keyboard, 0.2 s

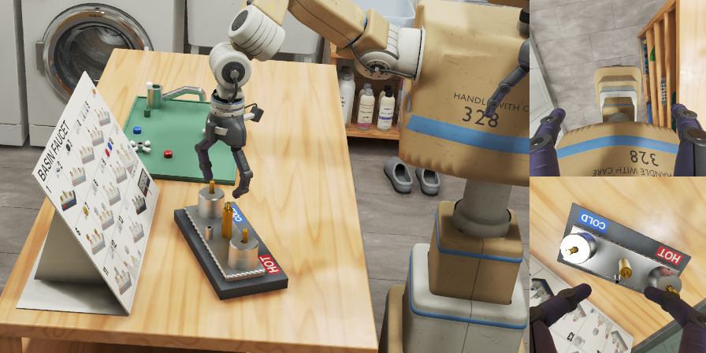R -17 804 1408, 0 100 -1, 68 -1 -73, 62, tips 0 -39 139, 0 39 140. L 520 623 1413, 0 100 0, -99 0 13, 126, tips 0 75 146, 0 -74 147. Base. Camera 1810, 4 48 87, 100 -8 0

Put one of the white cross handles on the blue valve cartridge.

R> a21 w41 e4 x1
